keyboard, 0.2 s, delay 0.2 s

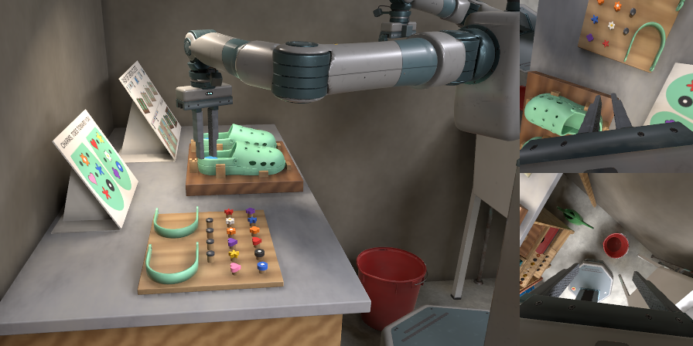R 461 252 1712, 0 100 0, 80 0 60, 128. L -131 372 1178, 0 100 0, -83 0 -55, 24. Base. Camera 501, 0 34 94, 100 0 0

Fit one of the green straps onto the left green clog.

L> a5 f4 s26 q8
